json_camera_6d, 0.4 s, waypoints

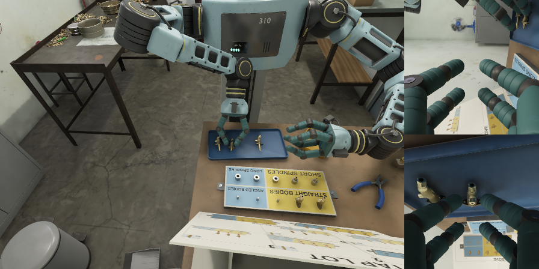R 96 19 697, -6 98 17, 98 9 -17, 18, tips 18 -17 131, 19 17 131, -19 16 131, -19 -17 131. L 236 12 571, -99 -4 12, 6 67 74, 15, tips 19 16 131, 19 -16 131, -19 -16 131, -19 16 131. Base. Camera 567, -6 -67 -74
{"right": {"position": [0.096, 0.019, 0.697], "rotation": [0.182, -0.159, 0.970, 0.982, 0.088, -0.169], "gripper": 0.018, "thumb": [0.018, -0.017, 0.131], "index": [0.019, 0.017, 0.131], "middle": [-0.019, 0.016, 0.131], "ring": [-0.019, -0.017, 0.131]}, "left": {"position": [0.236, 0.012, 0.571], "rotation": [0.110, -0.737, 0.667, 0.063, 0.674, 0.736], "gripper": 0.015, "thumb": [0.019, 0.016, 0.131], "index": [0.019, -0.016, 0.131], "middle": [-0.019, -0.016, 0.131], "ring": [-0.019, 0.016, 0.131]}, "base": [0.000, 0.000, 0.000]}

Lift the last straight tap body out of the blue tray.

{"right": {"position": [0.095, 0.019, 0.697], "rotation": [0.182, -0.159, 0.970, 0.982, 0.087, -0.170], "gripper": 0.009, "thumb": [0.019, -0.013, 0.131], "index": [0.019, 0.012, 0.131], "middle": [-0.019, 0.011, 0.131], "ring": [-0.019, -0.013, 0.131]}, "left": {"position": [0.236, 0.012, 0.571], "rotation": [0.110, -0.737, 0.667, 0.063, 0.674, 0.736], "gripper": 0.015, "thumb": [0.019, 0.016, 0.131], "index": [0.019, -0.016, 0.131], "middle": [-0.019, -0.016, 0.131], "ring": [-0.019, 0.016, 0.131]}, "base": [0.000, 0.000, 0.000]}
